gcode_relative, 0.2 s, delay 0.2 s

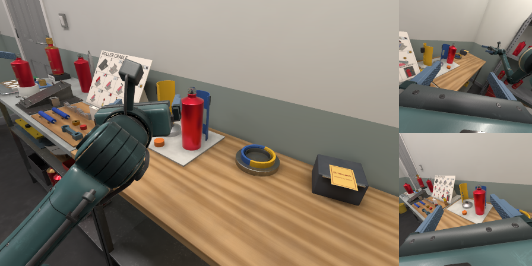R 327 -481 297, 94 33 -7, 34 -94 10, 110. L 426 114 326, 18 -98 -7, -98 -18 9, 110. Base. Camera -41 -715 461, 83 28 -48, 32 -95 2

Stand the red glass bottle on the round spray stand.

M100 (base) 9.9 -32.6 5.1
